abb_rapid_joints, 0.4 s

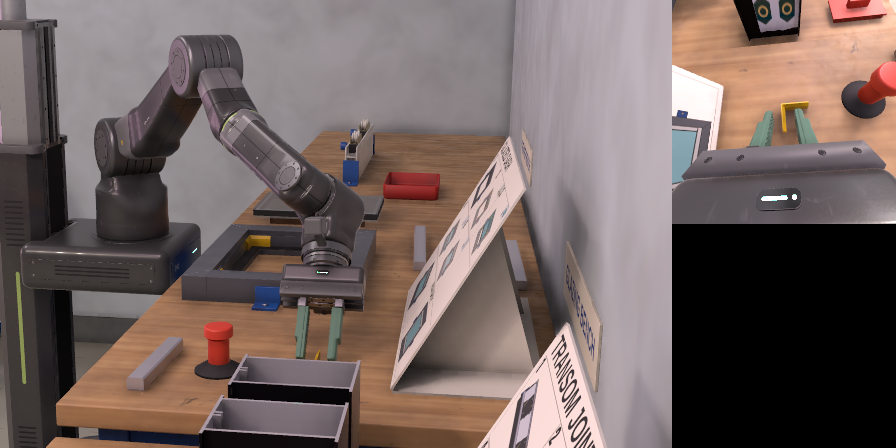R joints 52 71 34 143 -44 57, 543 -691 21, 1 -69 -72, -100 -2 0, 30. Torso joints 413. Base. Camera 731 -1943 495, -13 96 -23, 99 13 1
MoveAbsJ [52.3,70.9,33.9,143.1,-43.6,56.8], vmax, fine, tool0;
g_MoveTo 30.3;
Set_torso [413.2];
Set_base [0.0,0.0,0.0];

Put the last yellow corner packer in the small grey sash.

MoveAbsJ [52.3,71.1,33.8,143.1,-43.5,56.8], vmax, fine, tool0;
g_MoveTo 0.3;
